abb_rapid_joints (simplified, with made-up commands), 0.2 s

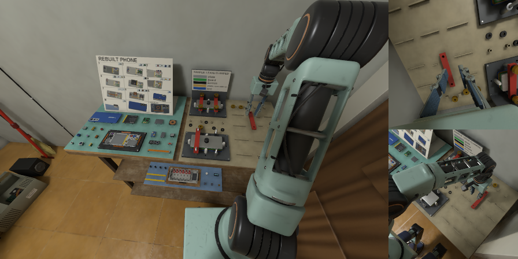R joints 18 31 0 86 0 63 -13, 542 -171 77, -1 0 -100, 10 99 0, 34. Torso joints 290. Base. Head 0 49. Camera -2 135 559, 66 0 -75, 0 -100 0
MoveAbsJ [18.5,31.3,-0.1,86.5,0.1,62.7,-12.8], v10, fine, tool0;
g_MoveTo 34.2;
Set_torso [289.6];
Set_base [0.0,0.0,0.0];
Set_head [0.0,48.9];

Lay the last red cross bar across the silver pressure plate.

MoveAbsJ [20.1,35.7,-0.5,83.8,0.2,60.4,-14.7], v300, fine, tool0;
Set_base [0.0,-0.1,0.0];
